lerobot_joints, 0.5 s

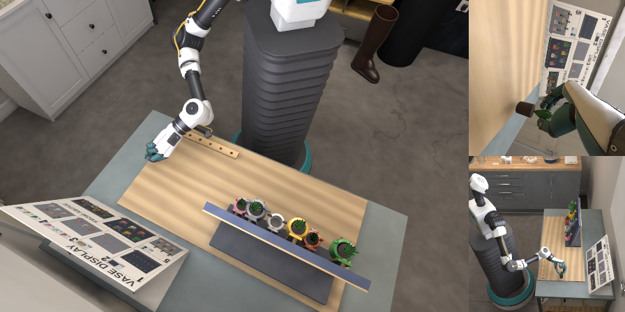R joints -21 39 96 -30 -68 30, 290 -599 92, -30 -78 -55, 93 -37 1, 21, tips 16 26 124, 24 60 125, 7 64 126, -10 40 62, -21 40 56. Torso joints 443. Base. Camera 843 -423 914, -49 11 -86, 23 97 -1
{"j1.pos": -20.8, "j2.pos": 39.4, "j3.pos": 95.6, "j4.pos": -30.2, "j5.pos": -68.2, "j6.pos": 30.4, "grip.pos": 22, "thumb_x.pos": 15.7, "thumb_y.pos": 26.2, "thumb_z.pos": 124.5, "index_x.pos": 24.0, "index_y.pos": 59.8, "index_z.pos": 125.3, "middle_x.pos": 6.7, "middle_y.pos": 64.1, "middle_z.pos": 126.0, "ring_x.pos": -9.8, "ring_y.pos": 40.1, "ring_z.pos": 61.7, "little_x.pos": -20.9, "little_y.pos": 39.9, "little_z.pos": 55.8, "t1.pos": 443.4, "forward.pos": 0.0, "left.pos": 0.0, "turn_left.pos": 0.0}

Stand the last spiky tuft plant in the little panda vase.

{"j1.pos": -20.1, "j2.pos": 38.4, "j3.pos": 96.6, "j4.pos": -30.7, "j5.pos": -68.1, "j6.pos": 28.0, "grip.pos": 6, "thumb_x.pos": 16.3, "thumb_y.pos": 38.9, "thumb_z.pos": 121.7, "index_x.pos": 23.2, "index_y.pos": 55.3, "index_z.pos": 123.8, "middle_x.pos": 6.0, "middle_y.pos": 56.5, "middle_z.pos": 123.1, "ring_x.pos": -9.7, "ring_y.pos": 41.0, "ring_z.pos": 57.5, "little_x.pos": -21.2, "little_y.pos": 40.9, "little_z.pos": 52.2, "t1.pos": 443.4, "forward.pos": -0.1, "left.pos": 0.0, "turn_left.pos": 0.0}
